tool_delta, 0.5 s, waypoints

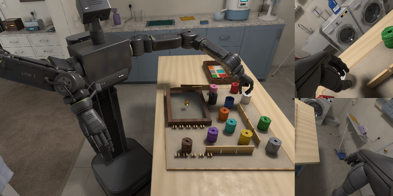R -174 453 408, 0 100 0, 65 0 -76, 81, tips 13 -10 103, 18 89 104, 3 90 105, -11 90 102, -24 88 86. L 483 613 852, -1 100 -1, -100 0 4, 17, tips 12 -24 105, 20 -54 106, 5 -54 106, -8 -34 55, -17 -33 50. Base. Camera 723, -4 59 81, 100 7 0

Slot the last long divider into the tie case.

R499500500500500500500 L671517519500500499499t500500500i499500500m500500500r500500500l500500500 B500500500
